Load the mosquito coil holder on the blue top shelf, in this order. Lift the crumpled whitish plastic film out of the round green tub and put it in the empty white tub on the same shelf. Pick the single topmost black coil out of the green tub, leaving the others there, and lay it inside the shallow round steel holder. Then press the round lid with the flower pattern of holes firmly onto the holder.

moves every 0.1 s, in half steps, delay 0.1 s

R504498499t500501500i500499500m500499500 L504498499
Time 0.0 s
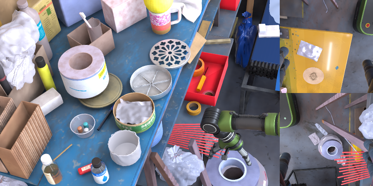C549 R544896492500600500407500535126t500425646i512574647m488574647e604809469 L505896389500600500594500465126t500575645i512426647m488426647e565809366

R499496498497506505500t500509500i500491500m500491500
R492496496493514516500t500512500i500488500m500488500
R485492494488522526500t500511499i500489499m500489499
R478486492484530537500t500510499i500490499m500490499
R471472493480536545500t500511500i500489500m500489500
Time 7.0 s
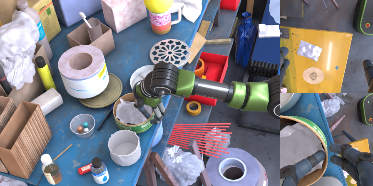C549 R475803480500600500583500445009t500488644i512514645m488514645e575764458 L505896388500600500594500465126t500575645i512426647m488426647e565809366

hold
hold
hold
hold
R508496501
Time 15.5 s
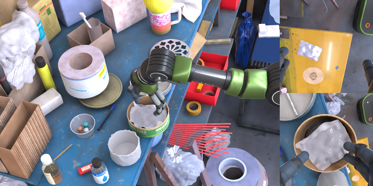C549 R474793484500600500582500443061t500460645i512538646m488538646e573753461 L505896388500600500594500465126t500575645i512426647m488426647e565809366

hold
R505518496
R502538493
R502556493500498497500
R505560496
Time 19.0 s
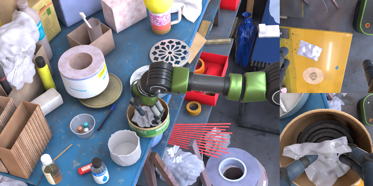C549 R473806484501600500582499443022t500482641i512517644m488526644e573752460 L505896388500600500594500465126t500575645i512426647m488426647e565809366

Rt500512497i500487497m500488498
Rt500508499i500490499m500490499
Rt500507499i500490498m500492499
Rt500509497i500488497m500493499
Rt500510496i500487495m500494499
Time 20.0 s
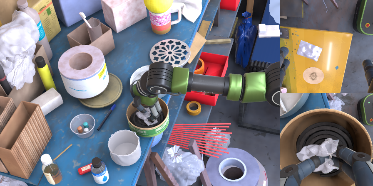C549 R473806484501600500582499443000t500496641i512506645m488508642e573752460 L505896388500600500594500465126t500575645i512426647m488426647e565809366

Ri500483492
hold
hold
hold
hold
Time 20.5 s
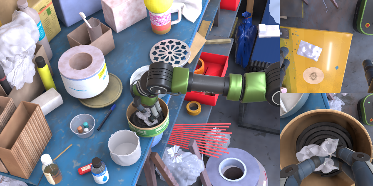C549 R473806484501600500582499443000t500497641i512505645m488508643e573752460 L505896388500600500594500465126t500575645i512426647m488426647e565809366

R510482499
R510464499
R510448499500500503500
R512444498
R512460498
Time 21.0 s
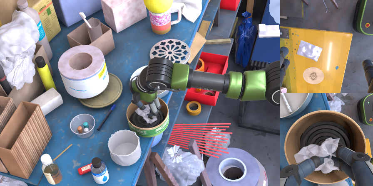C549 R473800484501600500582500443000t500497641i512505645m488508643e573751460 L505896388500600500594500465126t500575645i512426647m488426647e565809366

hold
hold
R510496499
hold
hold
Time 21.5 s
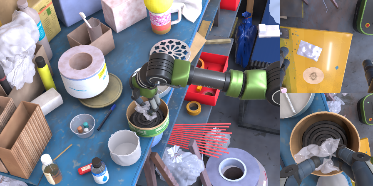C549 R473796484500600500582500443000t500497641i512505645m488508643e573752460 L505896388500600500594500465126t500575645i512426647m488426647e565809366

hold
R509498498
hold
R509482498
R509464498
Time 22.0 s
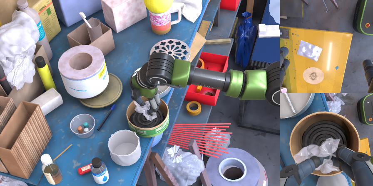C549 R473796484500600500582500443000t500497641i512505645m488508643e573752460 L505896388500600500594500465126t500575645i512426647m488426647e565809366

R505442493501500504500
R500430484501498507500
R484436459503494513500
R468454433503490519500
R453476409504488523500
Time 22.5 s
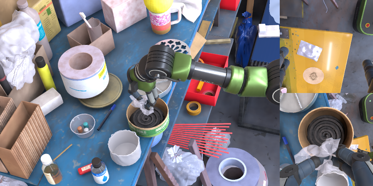C549 R471785480495600501583504445000t500497641i512505645m488508643e573748459 L505896389500600500594500465126t500575645i512426647m488426647e565809366

R446490399502486527500
R443498394503484529500
R442506397503484529500
R455528418502488524500
R471556443501492517500
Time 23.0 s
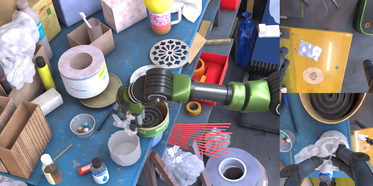C549 R458784459477597501586521454000t500497640i512505645m488508643e572749449 L505896388500600500594500465126t500575645i512426647m488426647e565809366

R488574471502496512500
R495574491501498507500
R498564501500498506500
R498548504500500506500
R503530503500500506500
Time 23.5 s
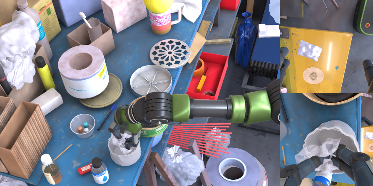C549 R453798454470596501586527457000t500497640i512505645m488508643e572752445 L505896388500600500594500465126t500575645i512426647m488426647e565809366

hold
hold
hold
hold
hold
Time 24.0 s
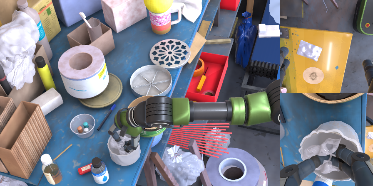C549 R452800454468595501585529457000t500497640i512505645m488508643e572753446 L505896388500600500594500465126t500575645i512426647m488426647e565809366

Rm500493497
Rt500508496i500489494m500496498
Rt500495502i500502499m500504502
Rt500484505i500513501m500511504
Rt500481505i500515501m500513504
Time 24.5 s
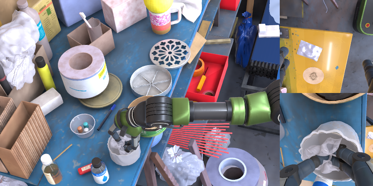C549 R452801454468595501585529457000t500495641i512507645m488510643e572753446 L505896388500600500594500465126t500575645i512426647m488426647e565809366

Rt500485503i500515501m500509502
Rt500493501i500511501
Rt500495501i500509501
Rt500494501i500509501m500502500
Rm500501500
